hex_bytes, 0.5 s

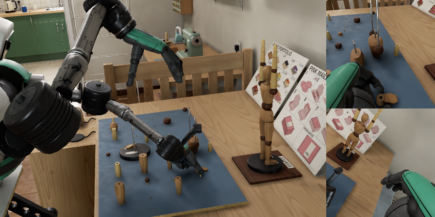R -42 258 875, 0 100 -1, 99 0 16, 96, tips 15 -12 123, 21 106 124, 4 106 125, -13 107 122, -28 104 102. L 77 651 1107, 56 82 13, 23 0 -97, 14, tips 15 -26 124, 15 -68 125, 7 -43 74, -10 -40 66, -22 -40 59. Base. Camera 679, -3 36 93, 100 7 0

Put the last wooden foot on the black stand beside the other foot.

8008008008008008000008008008008008008008008008008008008008008008007FF800806800800800F238057B37F58028457F77F48007FF8018007F2800800800800800800
